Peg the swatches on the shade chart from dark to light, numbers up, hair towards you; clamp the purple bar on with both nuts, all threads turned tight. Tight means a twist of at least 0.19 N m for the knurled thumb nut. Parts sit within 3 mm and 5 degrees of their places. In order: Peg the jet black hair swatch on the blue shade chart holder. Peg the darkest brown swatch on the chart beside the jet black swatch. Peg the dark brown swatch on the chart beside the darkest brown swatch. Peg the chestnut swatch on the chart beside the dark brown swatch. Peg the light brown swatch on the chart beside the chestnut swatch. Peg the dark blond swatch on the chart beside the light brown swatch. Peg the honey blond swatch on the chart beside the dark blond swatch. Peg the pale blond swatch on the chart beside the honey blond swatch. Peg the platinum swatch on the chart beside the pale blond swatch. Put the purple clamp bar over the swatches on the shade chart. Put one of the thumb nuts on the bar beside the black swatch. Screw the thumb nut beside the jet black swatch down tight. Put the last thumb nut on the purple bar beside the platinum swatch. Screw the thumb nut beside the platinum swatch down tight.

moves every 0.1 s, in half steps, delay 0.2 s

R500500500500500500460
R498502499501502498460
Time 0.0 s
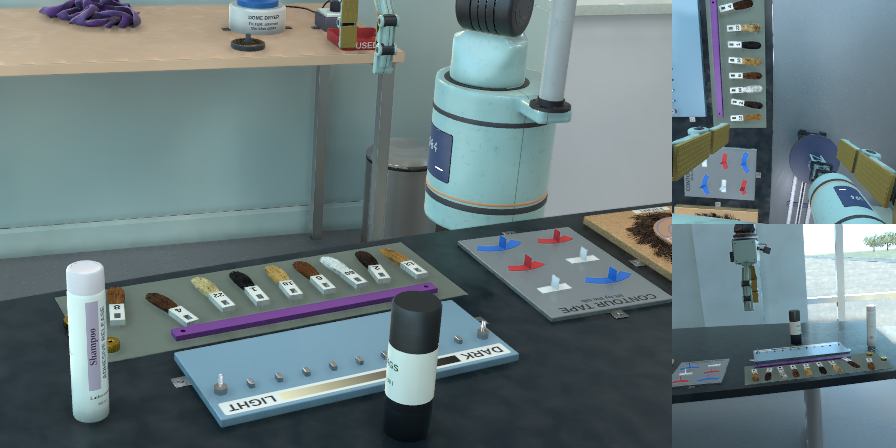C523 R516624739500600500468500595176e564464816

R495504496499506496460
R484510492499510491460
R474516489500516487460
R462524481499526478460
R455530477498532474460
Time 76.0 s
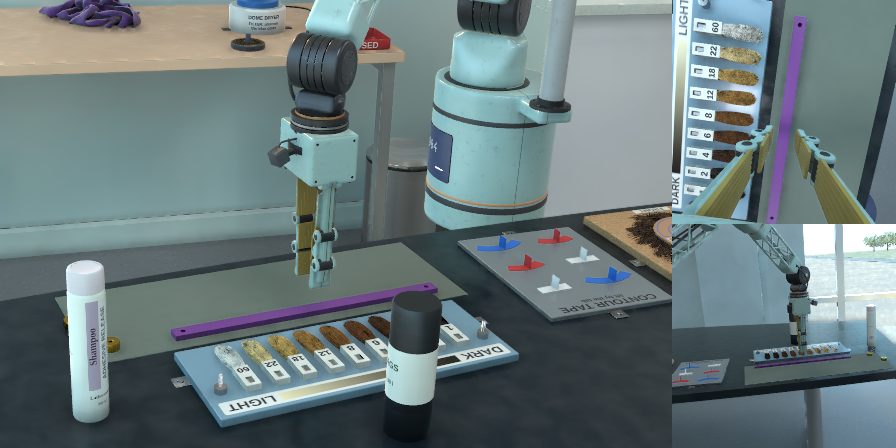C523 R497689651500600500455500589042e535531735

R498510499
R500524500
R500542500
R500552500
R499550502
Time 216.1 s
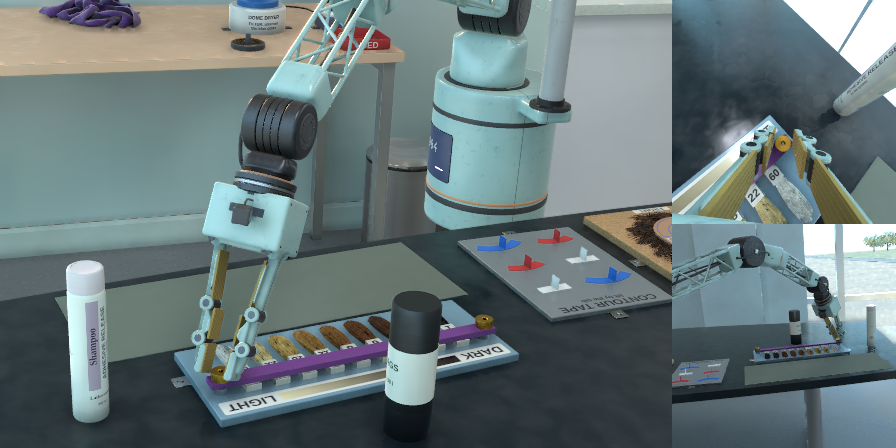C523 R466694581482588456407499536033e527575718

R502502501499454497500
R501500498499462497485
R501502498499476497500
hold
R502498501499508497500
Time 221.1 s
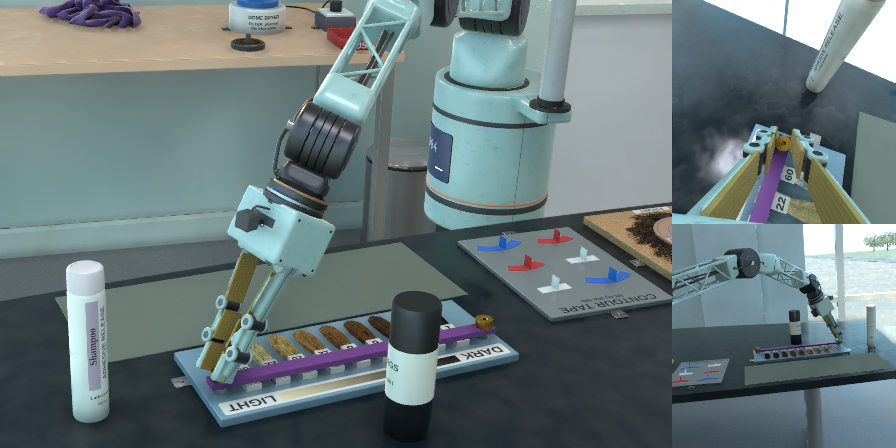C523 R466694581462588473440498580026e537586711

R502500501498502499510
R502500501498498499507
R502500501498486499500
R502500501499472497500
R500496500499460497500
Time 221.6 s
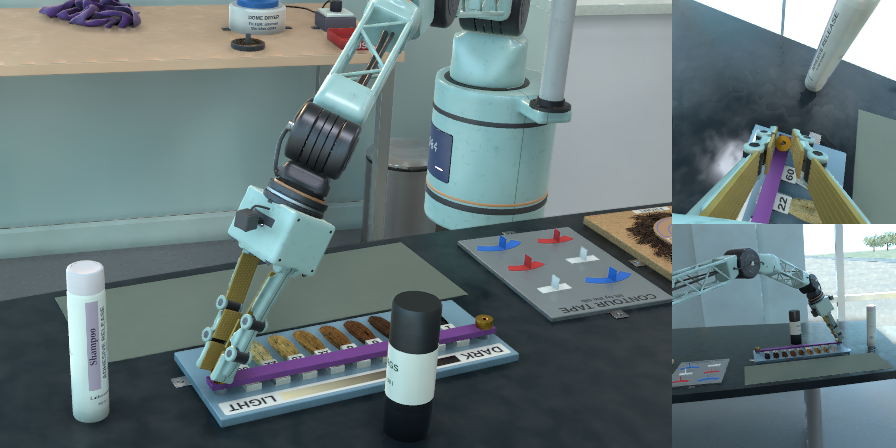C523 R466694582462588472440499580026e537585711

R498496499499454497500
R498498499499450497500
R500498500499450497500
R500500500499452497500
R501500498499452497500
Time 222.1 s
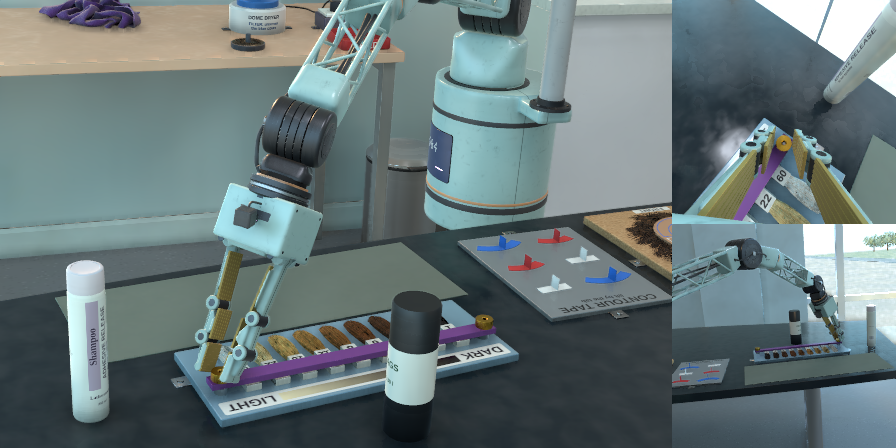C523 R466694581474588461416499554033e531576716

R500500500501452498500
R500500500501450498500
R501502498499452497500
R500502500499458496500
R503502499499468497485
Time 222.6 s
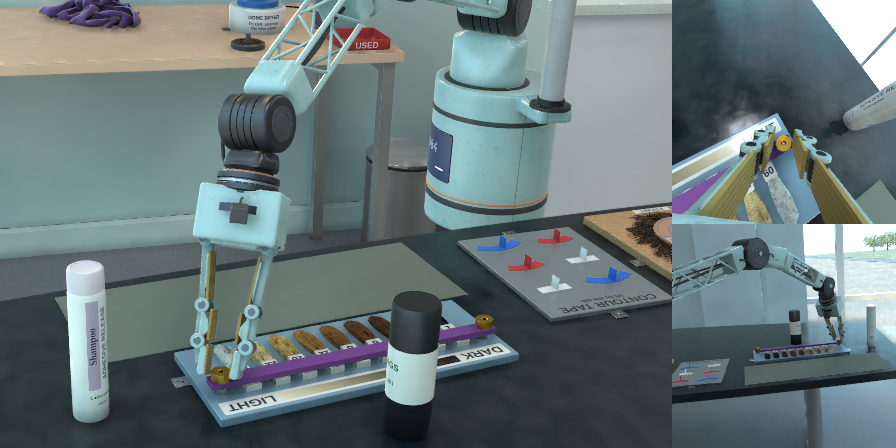C523 R466694581492589454401498513033e522578719

R500502500499482497500
R500500500499500497500
R500500500499518497500
R502500501498534499500
R502500501500544500500
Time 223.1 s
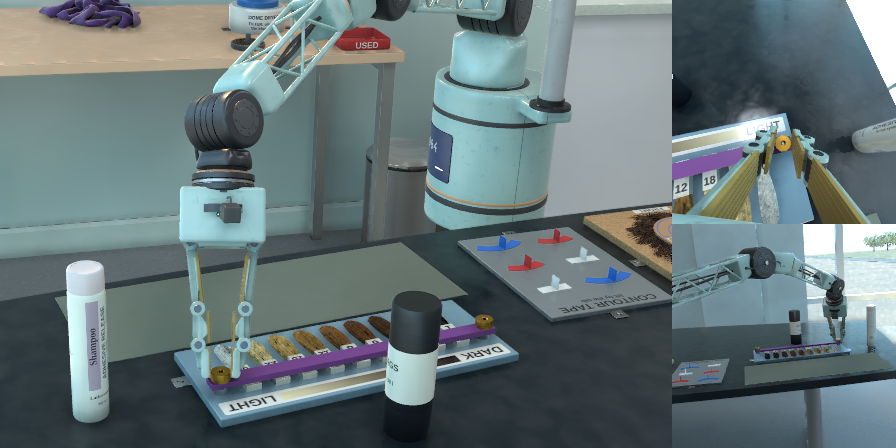C523 R466694581504589454400500491027e517585720

R502500501501550498500
R503500499501550498500
R502500501499546496500
R502500501499544496500
R502500501499546496500
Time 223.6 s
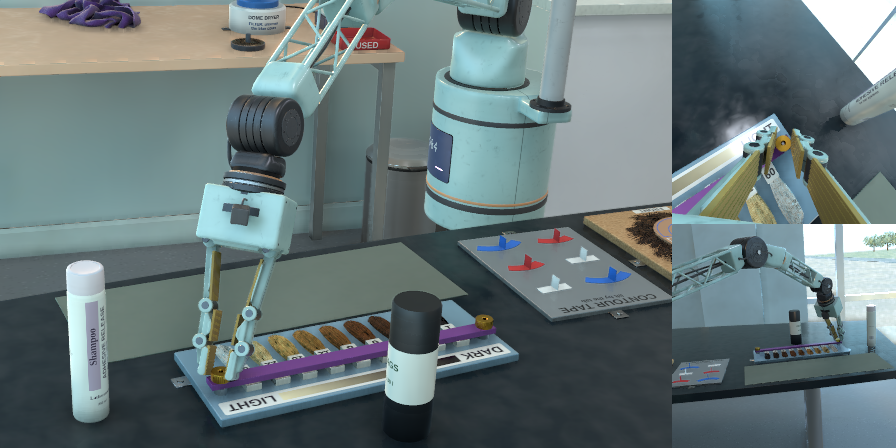C523 R466694581484588455404498530026e526575718

R502500501497548495500
R502500501497548495500
R502500501497546495500
R502500501497542497500
R501500503496530499510
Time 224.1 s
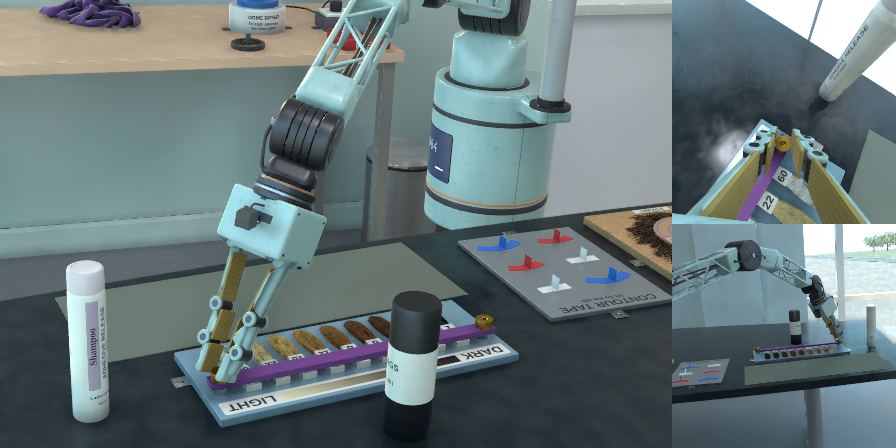C523 R466694581467588466425498567026e534579713

R501500503496512499507
R499500502497494497500
R500498500497478497500
R500498500499466497500
R500496500499456497500
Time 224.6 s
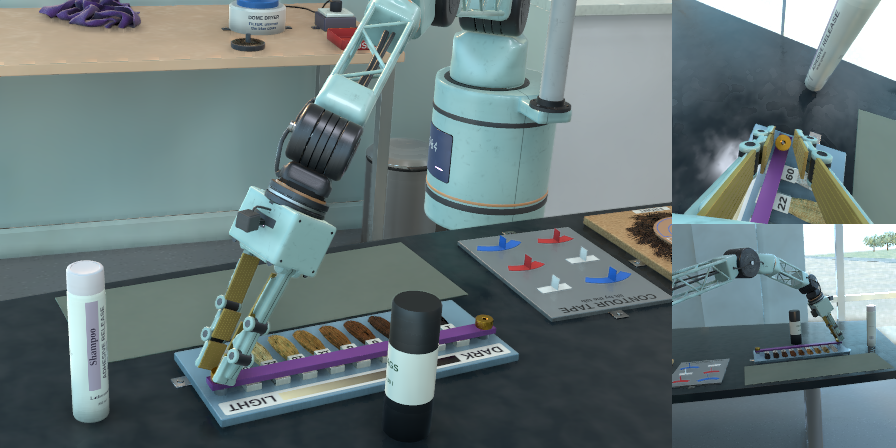C523 R466694582462588472439499579035e537584711

R500498500499452497500
R500498500499450497500
R500500500501452498500
R501502498501452498500
R501500498499452496500
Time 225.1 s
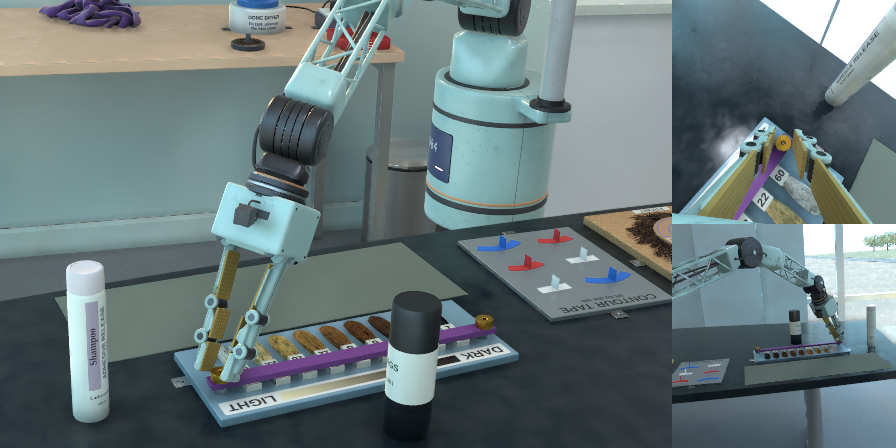C523 R466694582475588460414499551033e530575716

R500500500499450496500
R501502498499450497500
R501502498499454497500
R501500498499462497485
R500500500499476497500
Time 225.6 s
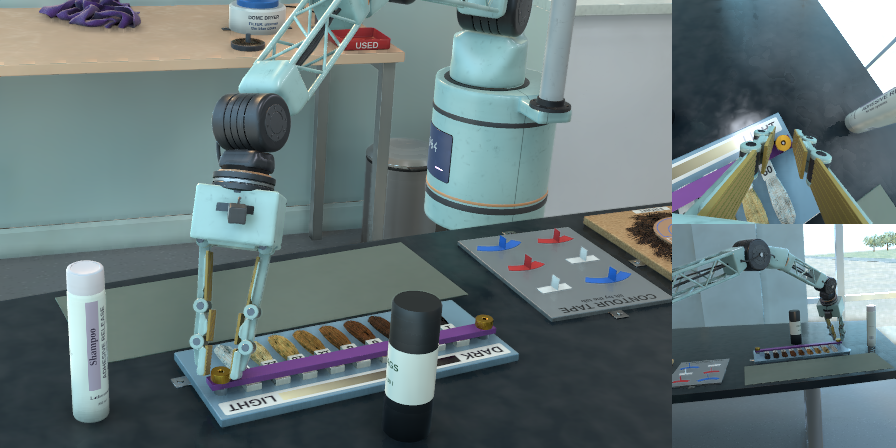C523 R466694582493589454401499514033e521579719

R500502500499490497500
R500500500499508497500
R502500501501526498500
R502500501500540500500
R502500501500548500500
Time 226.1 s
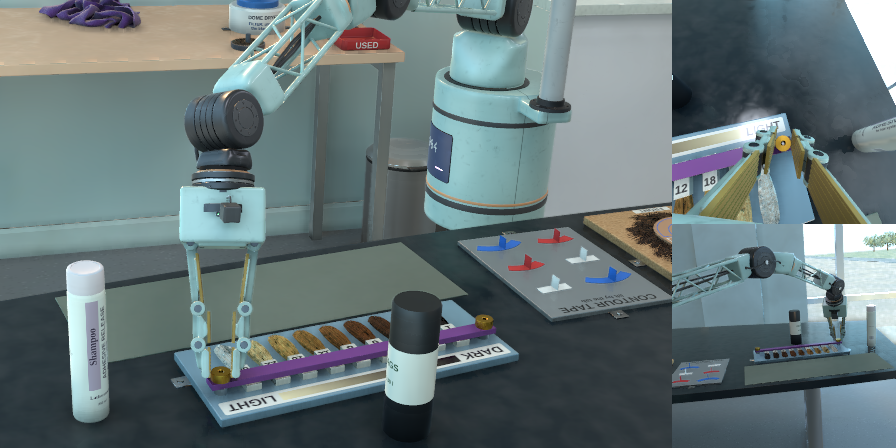C523 R466694581503588453400500493027e517584720

R502500501501550498500
R503500499501548496500
R502500501499544496500
R502500501497544495500
R500500500497546495500
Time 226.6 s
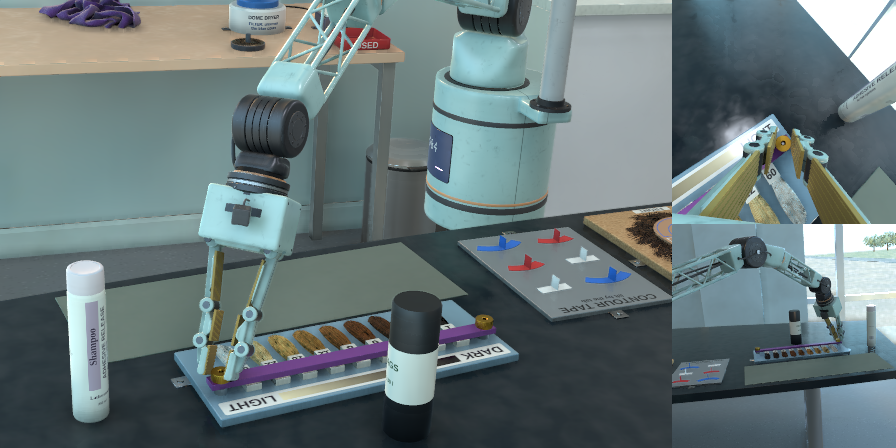C523 R466694581483588457406498534026e527575718

R500500500499550496500
R502500501497550495500
R502500501497544497500
R501500503497536497500
R501500503497522497500
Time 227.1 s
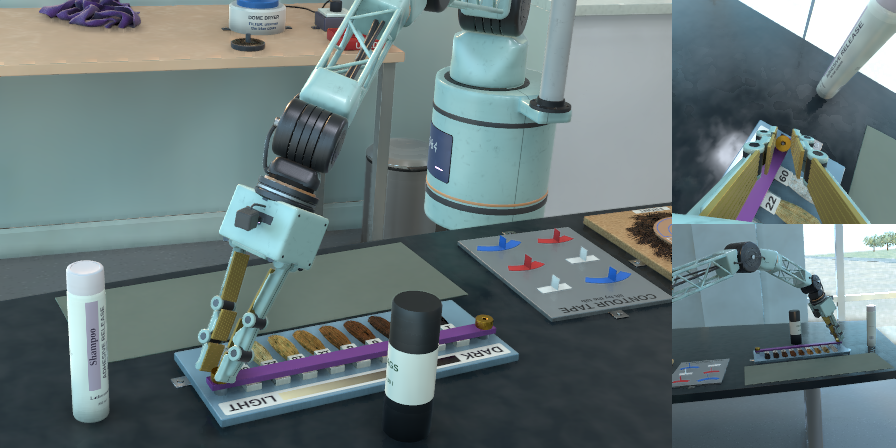C523 R466694581467588466426498567026e535580713

hold
hold
R500500500500500500500
hold
hold
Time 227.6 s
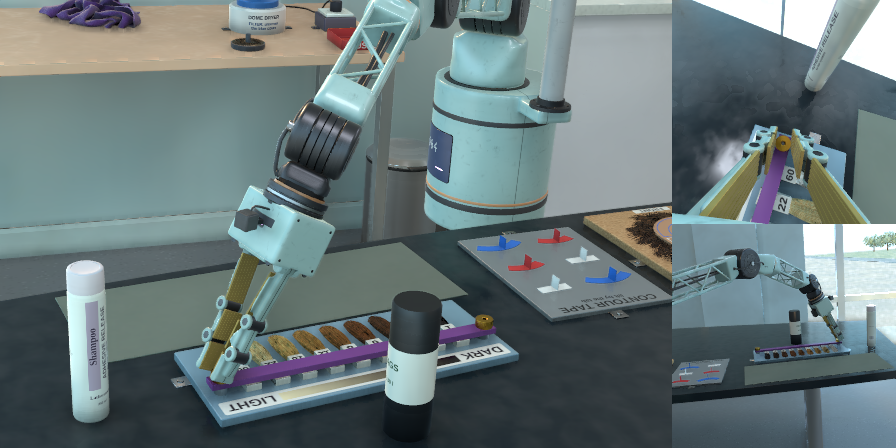C523 R466694581462588473441499580026e537586711

R500500500502500501490
R500500500500500500500
hold
hold
hold
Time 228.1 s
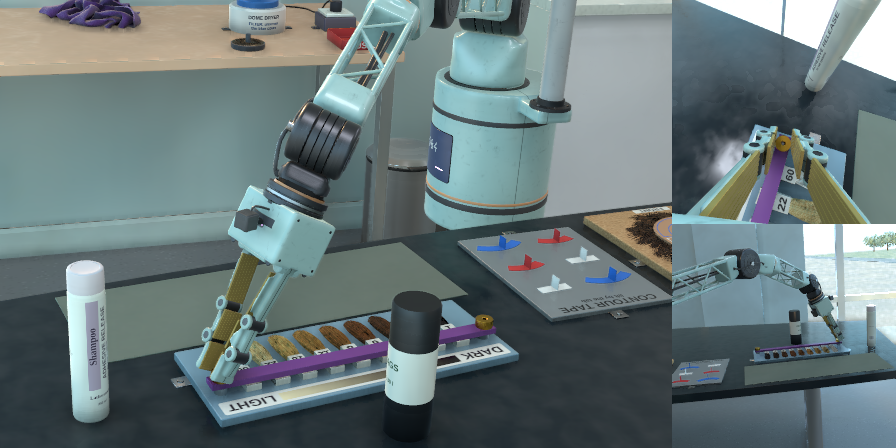C523 R466694581462588473440499580026e537586711

R500500500500500500510
R500500500500500500507
hold
hold
hold
hold
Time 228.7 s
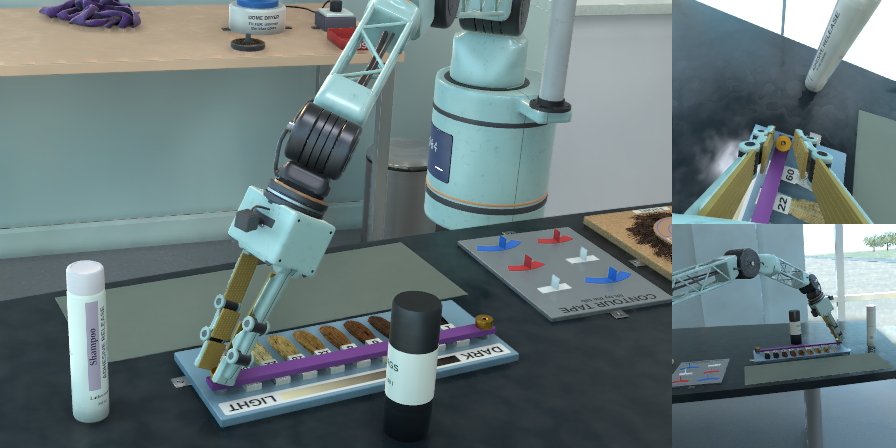C523 R466694581462588473440499580033e537586711

R500500500499488497500
R502500501499474497500
R499498502498460499500
R500498500498454499500
R500498500499452497500
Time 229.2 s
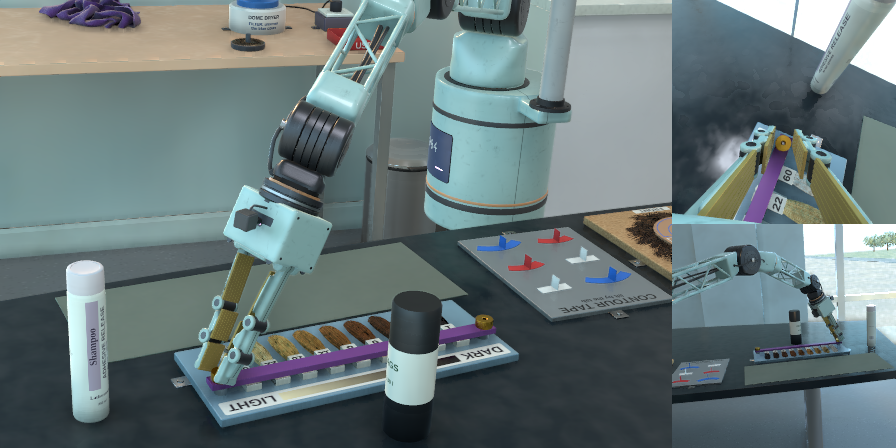C523 R466694581466588468431499572033e536582712

R500496500499452497500
R500498500501452498500
R500500500501452496500
R500502500499450496500
R500500500499450497500
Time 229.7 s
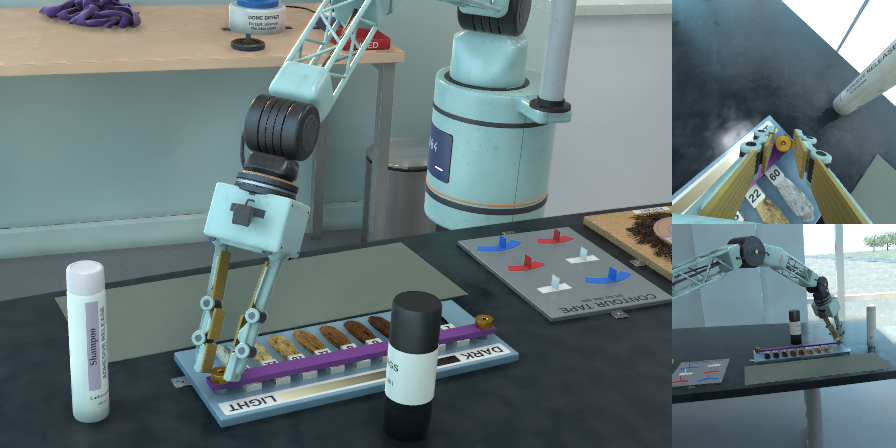C523 R466694581481588457407498537033e528575717

R501500498499452497500
R501502498499456497500
R500502500499464497483
R500500500499478497500
R500500500
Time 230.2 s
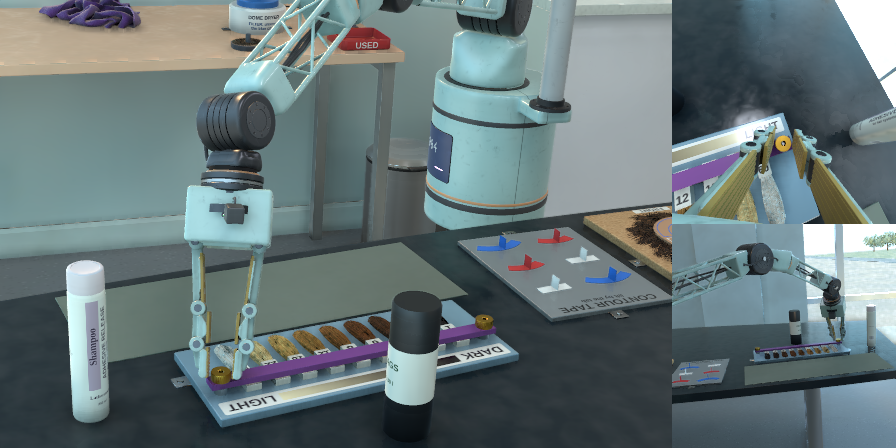C523 R466694581501589454400499496033e519582720

hold
hold
hold
R502502501500502500500
R502502501501508498500
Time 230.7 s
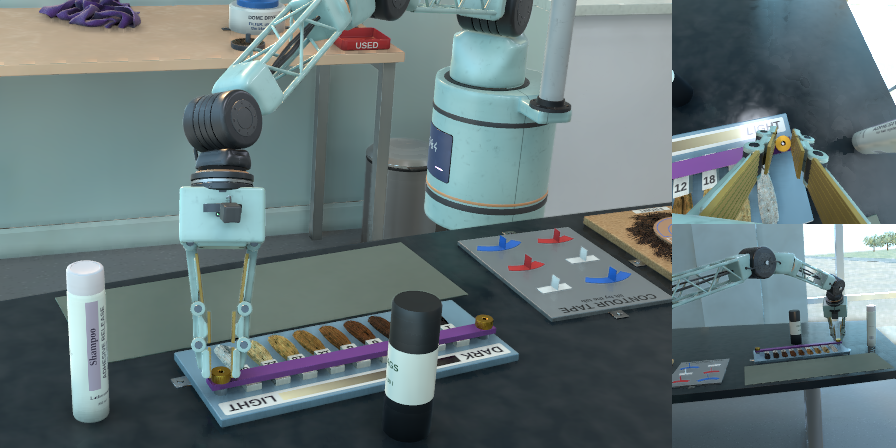C523 R466694581505588453401500489026e516585720

R500502500501512498500
R500502500501516498500
R502502501501516498500
hold
hold
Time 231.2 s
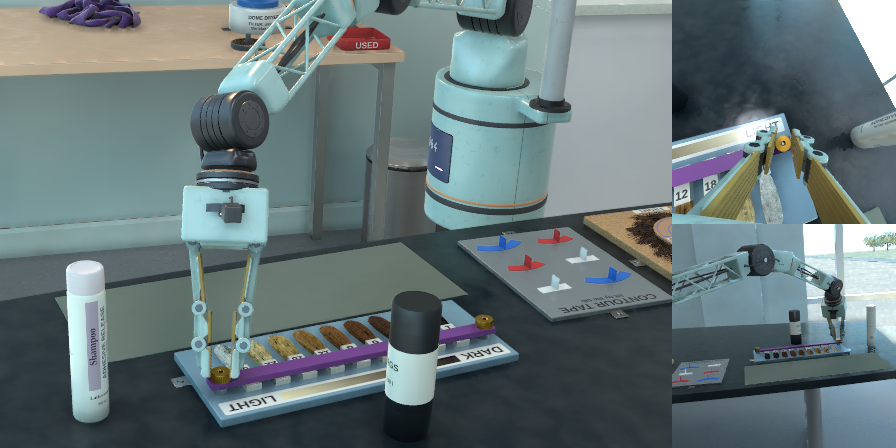C523 R466694581501588453400500497026e517583720

R500502500501504498500
R500502500501514498500
R500502500501524498500
R500502500501536498500
R500502500501544498500
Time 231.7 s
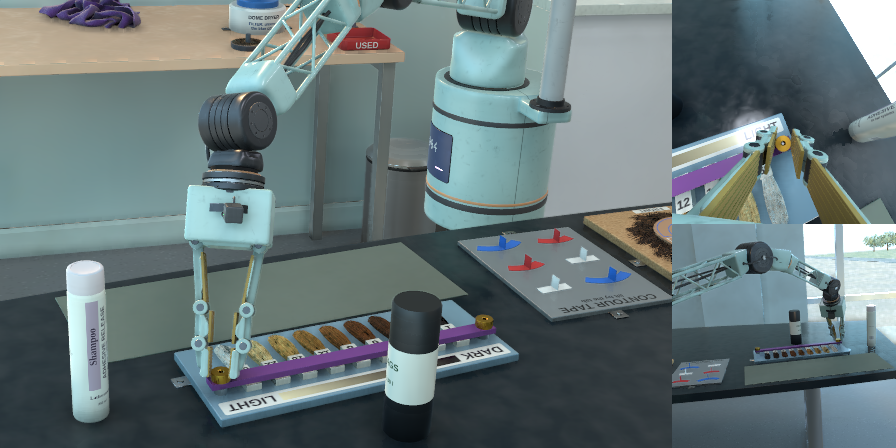C523 R466694581497588453400500505026e519581720

R502502501501548498500
R502502501501548498500
R502502501499546497500
R502502501499546496500
R499502502499546496500
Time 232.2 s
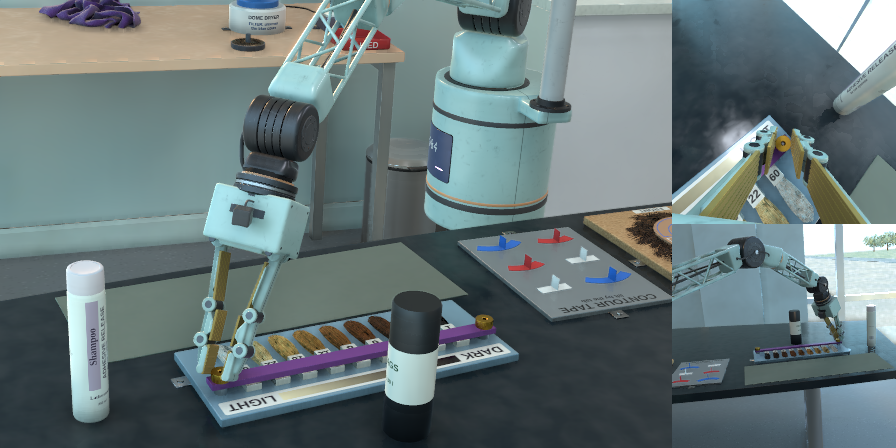C523 R466694581478588458410498544026e528575717

R499500502499550496500
R499500502497546497500
R501500503497536497500
R501500503497522497500
R501500503497512497500
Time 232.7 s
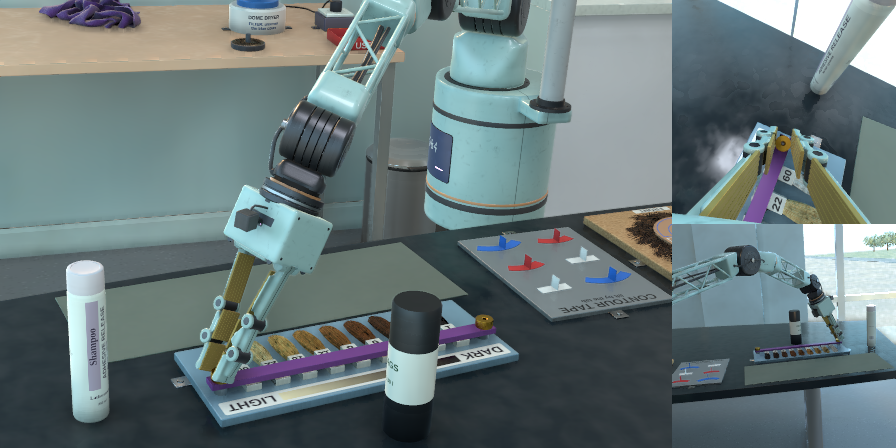C523 R466694581463588471435498576026e536583712

hold
hold
R500500500500500500500
hold
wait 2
R500500500
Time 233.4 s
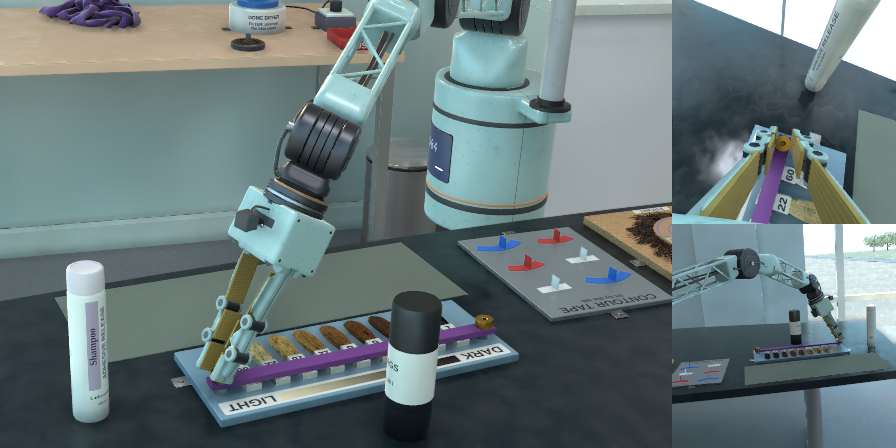C523 R466694581462588473440499580026e537586711

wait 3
R500500500500500500510
R502500501500500500507
R502500501499498497500
R500500500499486497500
R497498501498472499500
R499496502500460500500
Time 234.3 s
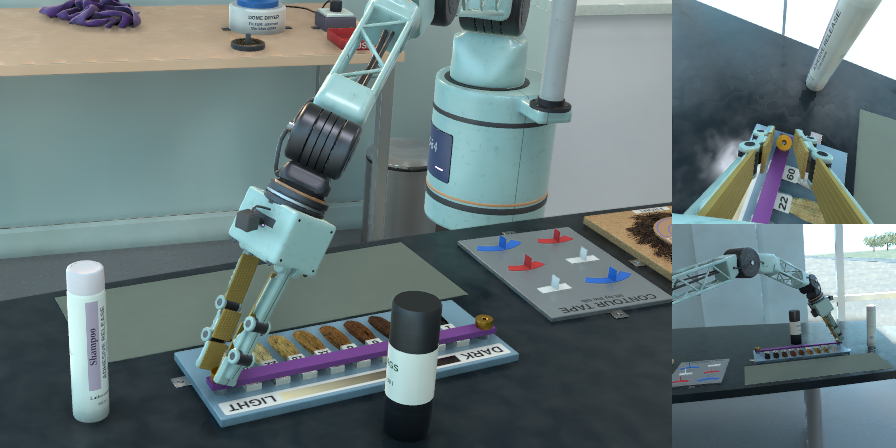C523 R466694581463588472439500579033e537585711

R500496500501454498500
R501500498501450498500
R500498500499450497500
R499498502499452497500
R500500500499452496500
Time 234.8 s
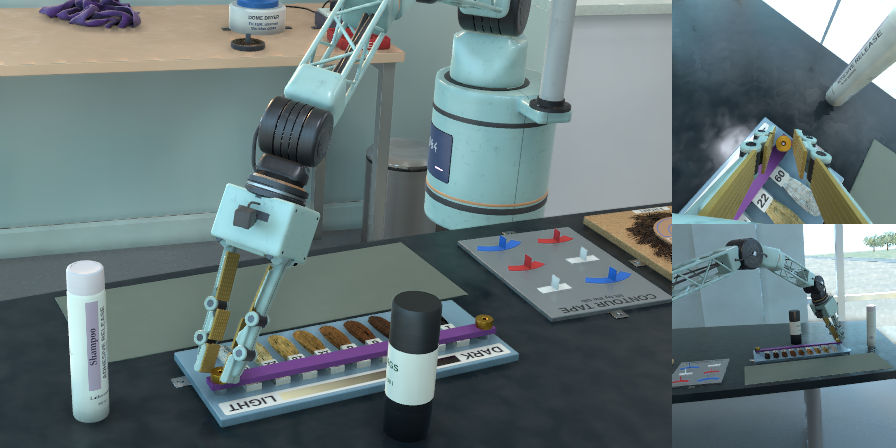C523 R466694581475588460414498551033e531576715

R500502500499452496500
R501500498499450497500
R501500498499452497500
R500502500499456497500
R500502500499468497483
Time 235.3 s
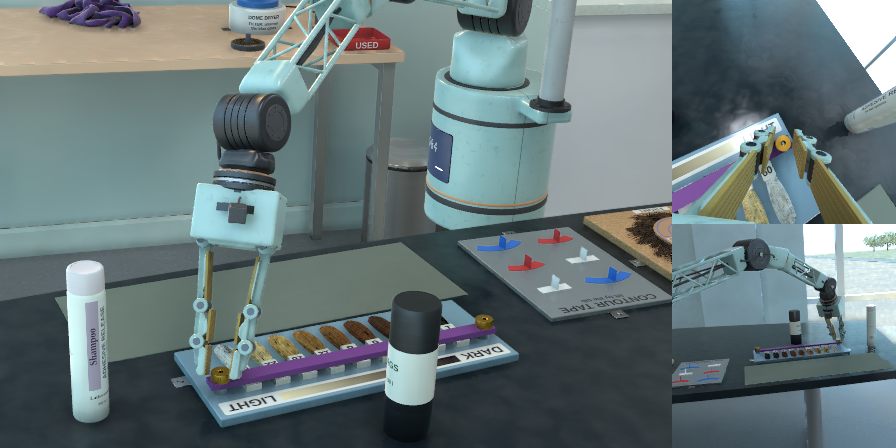C523 R466694581494589454400499510033e522578719

R500502500499482497500
R503502499499500497500
R501500498499518497500
R501500498500534500500
R500500500500544500500
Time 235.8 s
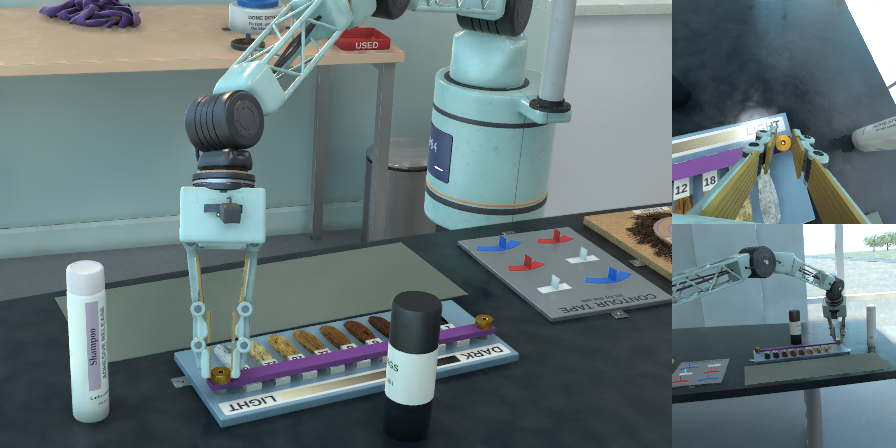C523 R466694581503588453400500493027e517585720

R500498500500550500500
R500498500499548497500
R501498498499548496500
R500498500499546496500
R500498500499546497500
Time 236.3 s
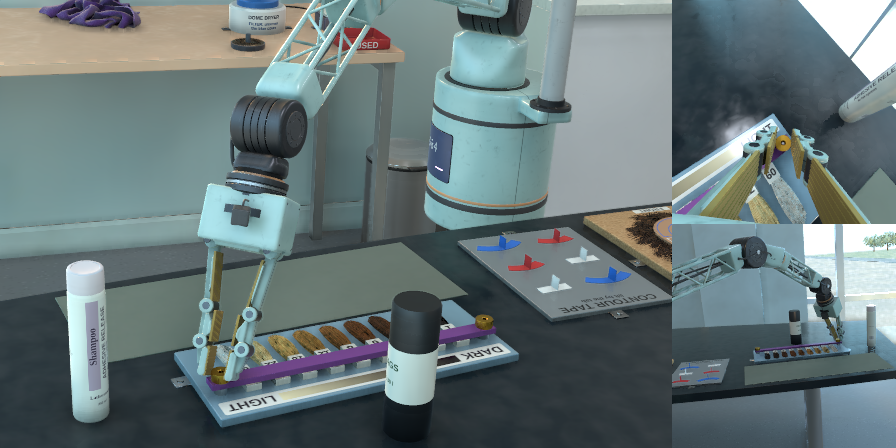C523 R466694581483588456406498533026e525575718

R500498500497548497500
R500498500497550497500
R500498500497548497500
R499500502497542497500
R499498502497530497510
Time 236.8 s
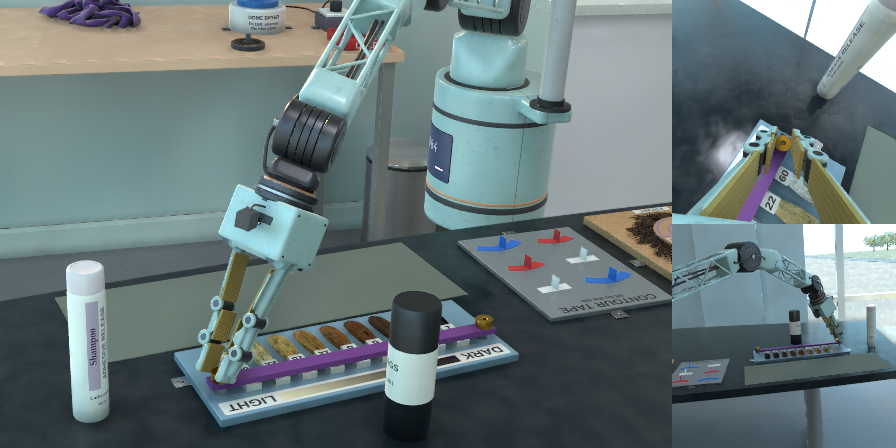C523 R466694581466588468428498569026e534579713

R499498502497514497507
R500498500497494497500
R501502498498478499500
R500500500498466499500
R500496500499456497500
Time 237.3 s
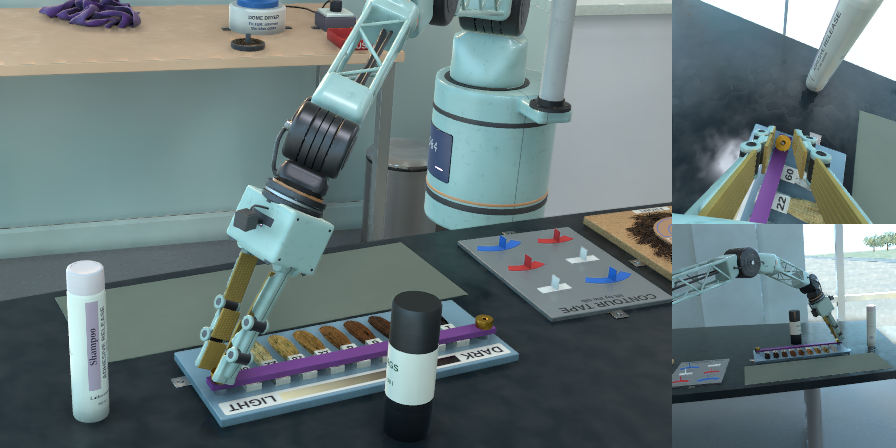C523 R466694582463588471437499578033e537585711

R499496502499450497500
R500498500499450497500
R500498500499452497500
R501500498499452497500
R501502498499452497500
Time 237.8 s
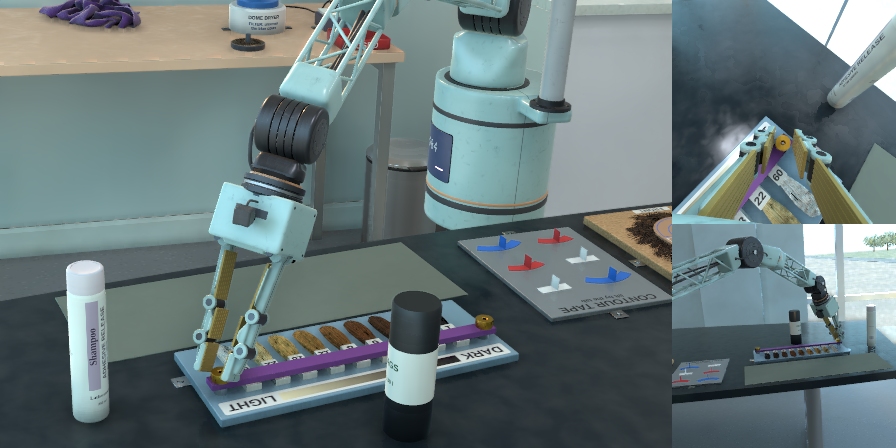C523 R466694582477588459412499547033e530575716

R500500500499450496500
R503502499501450496500
R501502498499454497500
R503502497499460497483
R500502500499474497500
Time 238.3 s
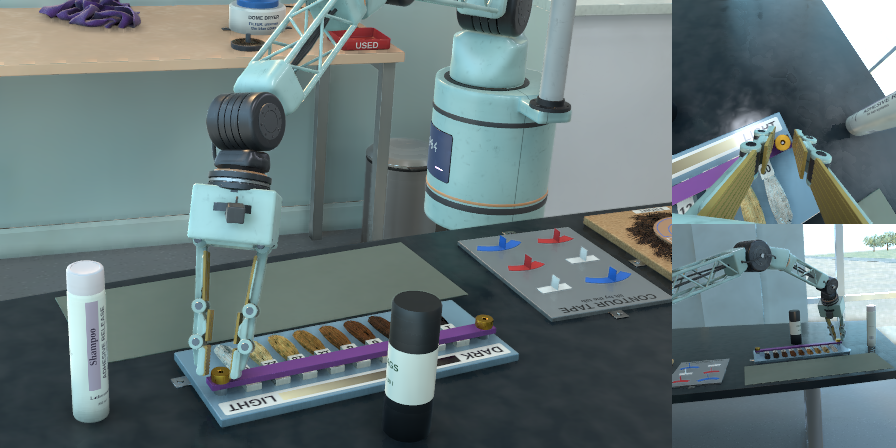C523 R466694582496589454400499506033e521579720

hold
R502500501499510497500
R500500500498528499500
R500500500500540500500
R500498500501546498500
